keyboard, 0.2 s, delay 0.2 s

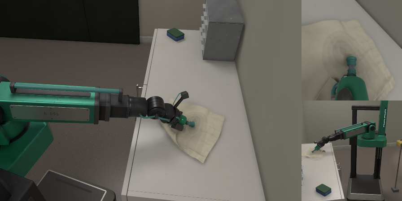R 163 765 651, 77 62 10, 53 -55 -65, 40. Camera 1617, 0 69 72, 100 1 0

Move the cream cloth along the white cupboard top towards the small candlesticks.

> s1
